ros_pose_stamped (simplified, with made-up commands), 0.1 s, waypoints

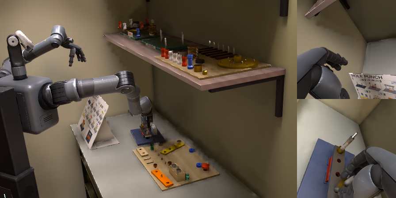R 628 -325 913, 2 0 -100, 92 40 2, 15, tips 16 32 124, 25 63 124, 6 63 125, -14 43 56. L 556 88 1315, 0 0 -100, -100 0 0, 96, tips 17 13 122, 29 -106 123, 6 -107 125, -18 -107 121. Base. Camera -1045 -1360 1779, 81 49 -33, 49 -87 -7
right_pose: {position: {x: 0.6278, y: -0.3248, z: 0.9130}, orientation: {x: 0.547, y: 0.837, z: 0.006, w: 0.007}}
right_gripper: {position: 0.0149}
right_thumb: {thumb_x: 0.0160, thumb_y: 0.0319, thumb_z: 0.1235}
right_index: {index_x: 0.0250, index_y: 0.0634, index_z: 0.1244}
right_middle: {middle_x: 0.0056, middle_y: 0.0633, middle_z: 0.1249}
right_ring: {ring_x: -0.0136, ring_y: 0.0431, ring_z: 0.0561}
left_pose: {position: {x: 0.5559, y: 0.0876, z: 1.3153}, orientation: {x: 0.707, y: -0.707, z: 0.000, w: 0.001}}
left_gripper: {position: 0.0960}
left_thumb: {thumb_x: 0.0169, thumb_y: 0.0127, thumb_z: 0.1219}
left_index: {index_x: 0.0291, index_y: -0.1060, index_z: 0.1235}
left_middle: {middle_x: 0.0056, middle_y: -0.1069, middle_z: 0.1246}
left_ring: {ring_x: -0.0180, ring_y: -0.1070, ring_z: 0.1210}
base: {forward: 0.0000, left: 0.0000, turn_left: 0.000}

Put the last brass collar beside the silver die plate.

right_pose: {position: {x: 0.6274, y: -0.3257, z: 0.8918}, orientation: {x: 0.547, y: 0.837, z: 0.006, w: 0.005}}
right_gripper: {position: 0.0006}
right_thumb: {thumb_x: 0.0170, thumb_y: 0.0428, thumb_z: 0.1206}
right_index: {index_x: 0.0250, index_y: 0.0576, index_z: 0.1228}
right_middle: {middle_x: 0.0056, middle_y: 0.0572, middle_z: 0.1227}
right_ring: {ring_x: -0.0134, ring_y: 0.0432, ring_z: 0.0561}
left_pose: {position: {x: 0.5558, y: 0.0877, z: 1.3154}, orientation: {x: 0.707, y: -0.707, z: 0.004, w: -0.006}}
